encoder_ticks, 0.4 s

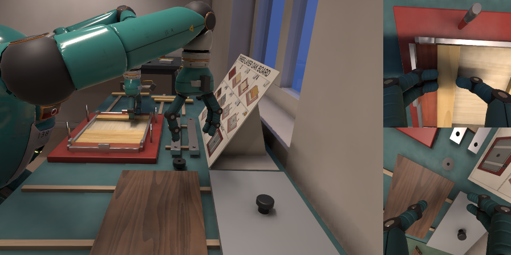R joints 110 71 -60 86 95 -104 16, 569 -279 952, 1 -2 -100, 90 43 0, 71, tips 0 -45 145, 12 44 146, -12 44 147. L joints 138 61 -103 125 -77 68 -8, 401 99 854, 1 1 -100, -8 -100 -1, 27, tips 0 22 130, 12 -21 130, -12 -21 130. Torso joints 365. Base. Camera 492 -827 1178, 12 92 -36, 99 -12 4
3303,2860,1362,3027,3134,860,2227,71,0,-45,145,12,44,146,-12,44,147,3613,2742,872,3473,1174,2820,1961,27,0,22,130,12,-21,130,-12,-21,130,365,0,0,2048

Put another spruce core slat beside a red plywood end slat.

3303,2860,1362,3027,3133,860,2227,71,0,-45,145,12,43,147,-12,44,146,3615,2746,874,3473,1178,2824,1957,29,0,24,130,12,-23,130,-12,-23,130,365,0,0,2048
